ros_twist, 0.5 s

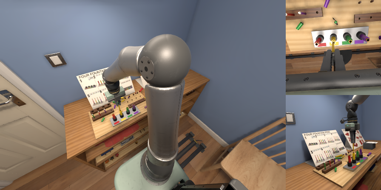R 435 29 185, 0 0 -100, 0 -100 0, 7. Base. Camera 1 107 689, 59 -37 -71, -53 -85 0

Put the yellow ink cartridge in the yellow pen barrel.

twist: {linear: {x: 0.000, y: 0.000, z: -0.043}, angular: {x: -0.03, y: 0.01, z: 0.00}}
gripper: {position: 0.007}
cmd_vel: {linear: {x: 0.000, y: 0.000}, angular: {z: 0.000}}
